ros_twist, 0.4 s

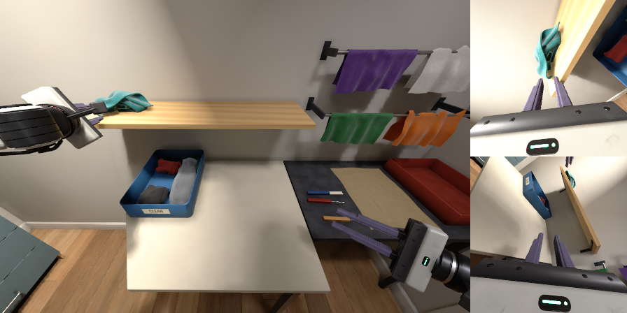R 388 -283 183, 67 72 -18, 50 -25 83, 29. L 615 435 387, 88 39 -28, -11 -41 -91, 28. Base. Head 0 38. Camera 156 0 577, 79 0 -61, 0 -100 0

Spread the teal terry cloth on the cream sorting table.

right_twist: {linear: {x: 0.000, y: 0.000, z: 0.000}, angular: {x: 0.00, y: 0.00, z: 0.00}}
right_gripper: {position: 0.029}
left_twist: {linear: {x: 0.030, y: 0.018, z: -0.004}, angular: {x: 0.48, y: 0.27, z: -0.22}}
left_gripper: {position: 0.028}
cmd_vel: {linear: {x: 0.000, y: 0.000}, angular: {z: 0.000}}
head: {pan: 0.00, tilt: 0.00}
